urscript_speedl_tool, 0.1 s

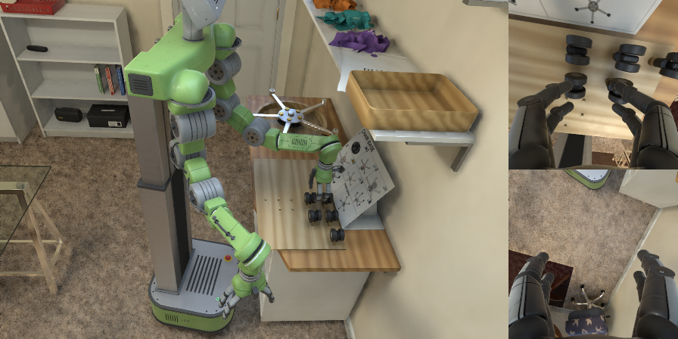R 48 1003 555, 0 100 0, 93 0 37, 126, tips 18 -74 147, 18 74 147, -18 74 147, -18 -74 147. L 348 1059 1099, 0 100 1, 17 1 -99, 61, tips 19 39 147, 18 -38 147, -18 -39 146, -18 39 146. Base. Camera 1978, 5 65 76, 100 -7 0

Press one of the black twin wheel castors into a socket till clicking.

speedl(in_tool([0.000, 0.000, 0.000, 0.00, 0.00, 0.00]), a=5) # right
rq_move(0) # right
set_thumb([0.000, 0.000, 0.000]) # right
set_index([0.000, 0.000, 0.000]) # right
set_middle([0.000, 0.000, 0.000]) # right
set_ring([0.000, 0.000, 0.000]) # right
speedl(in_tool([-0.045, 0.180, 0.032, 0.01, 0.02, 0.34]), a=5) # left
rq_move(130) # left
set_thumb([0.000, 0.000, 0.000]) # left
set_index([0.000, 0.000, 0.000]) # left
set_middle([0.000, 0.000, 0.000]) # left
set_ring([0.000, 0.000, 0.000]) # left
set_base([0.000, 0.000, 0.00])
